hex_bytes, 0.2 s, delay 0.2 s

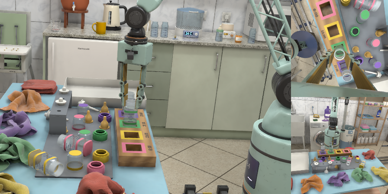R -14 540 1596, 0 100 0, -94 0 34, 44. Base. Camera 683, 2 31 95, 100 -8 0

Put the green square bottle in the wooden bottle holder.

805801825800800800C7B800800800
